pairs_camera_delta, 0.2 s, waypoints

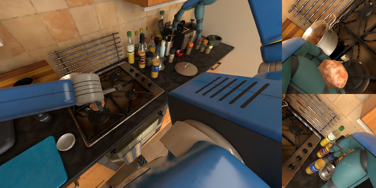R 181 -252 441, 0 64 77, -66 -58 48, 96, tips 15 -12 123, 21 106 124, 4 106 125. L -197 46 492, 0 64 77, 66 58 -48, 44, tips 15 -14 125, 22 -74 126, 4 -73 126. Base. Camera 590, 0 -63 -77

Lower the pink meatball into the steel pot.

R: position x=-2 y=+1 z=-2 rotation rx=+0.2 ry=+0.1 rz=-0.1 | L: position x=-2 y=+1 z=-2 rotation rx=+0.1 ry=+0.1 rz=-0.1 grip=-15 thumb thumb_x=+0 thumb_y=-6 thumb_z=-1 index index_x=+0 index_y=+3 index_z=+0 middle middle_x=+0 middle_y=+2 middle_z=-1 | base forward=-4 left=-45 turn_left=-0.3
